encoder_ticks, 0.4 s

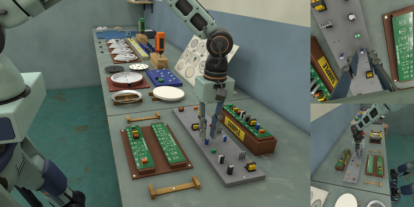R joints -17 56 -30 86 34 48 62, 594 -25 61, 0 0 -100, -100 -4 0, 25. Torso joints 401. Base. Camera 305 -591 467, 18 88 -45, 98 -20 0
1851,2681,1703,3026,2437,2594,2754,25,401,0,0,2048

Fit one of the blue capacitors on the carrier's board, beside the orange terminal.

1856,2696,1713,3026,2445,2576,2749,25,401,0,0,2048
